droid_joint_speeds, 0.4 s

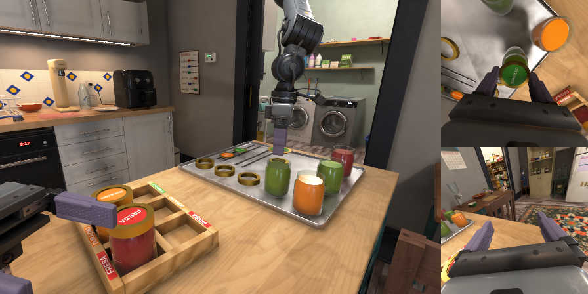R joints 27 27 -67 48 13 40 -134, 582 -139 172, 66 74 -10, 75 -66 0, 94. L joints 55 56 -97 93 -54 -20 -19, 381 346 145, 0 0 -100, 63 -78 0, 63. Torso joints 724. Base. Camera 809 -109 330, -81 50 -30, 52 86 1

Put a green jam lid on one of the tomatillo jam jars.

[0.00, 0.00, 0.00, 0.00, 0.00, 0.00, 0.00, 0.00, 0.00, -0.01, 0.00, -0.01, 0.00, 0.00, 0.03, 0.43, 0.000, 0.000, 0.000, 0.000]
